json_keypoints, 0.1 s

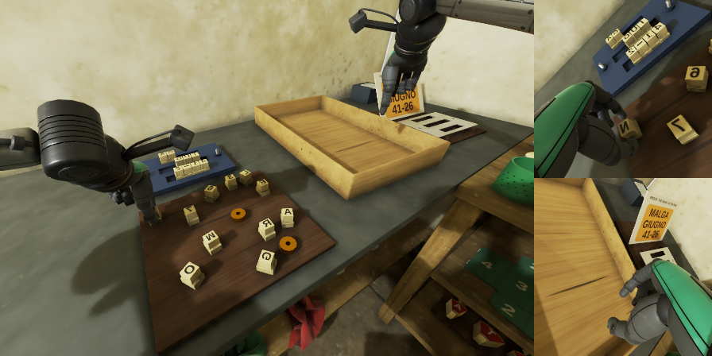R 792 -257 162, -1 -2 -100, 92 -40 0, 20, tips 16 22 124, 15 71 126, 7 43 74, -10 41 66, -22 39 60. L 541 249 40, 0 0 -100, -87 -50 0, 19, tips 15 -23 124, 15 -71 125, 7 -44 74, -10 -40 66, -21 -39 59. Base. Head 3 14. Camera 263 5 325, 81 5 -59, 5 -100 -2
{"right": {"points": [793.7, -254.9, 282.0, 773.9, -249.0, 162.1, 810.6, -265.0, 162.0], "thumb": [15.5, 22.2, 124.2], "index": [14.7, 71.4, 125.8], "middle": [6.6, 43.2, 74.1], "ring": [-9.6, 40.7, 66.2], "little": [-21.5, 39.0, 59.5]}, "left": {"points": [541.7, 248.2, 159.6, 524.1, 238.8, 39.6, 558.3, 258.4, 39.5], "thumb": [15.2, -23.1, 124.1], "index": [15.0, -71.2, 125.5], "middle": [6.5, -43.9, 73.7], "ring": [-9.6, -40.1, 65.7], "little": [-21.0, -39.5, 59.4]}, "base": [0.0, 0.0, 0.000], "head": [0.050, 0.248]}

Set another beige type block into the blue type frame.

{"right": {"points": [793.7, -255.0, 282.0, 773.7, -249.0, 162.1, 810.8, -265.2, 161.9], "thumb": [15.7, 21.6, 124.2], "index": [14.6, 71.1, 125.7], "middle": [6.5, 43.3, 74.3], "ring": [-9.6, 40.7, 66.3], "little": [-21.4, 39.0, 59.6]}, "left": {"points": [541.8, 248.2, 159.7, 527.0, 240.4, 39.8, 555.7, 256.8, 39.7], "thumb": [15.2, -27.0, 124.1], "index": [15.0, -66.2, 125.5], "middle": [6.5, -44.0, 73.9], "ring": [-9.7, -40.1, 65.0], "little": [-20.8, -39.5, 59.6]}, "base": [0.0, -0.2, 0.000]}
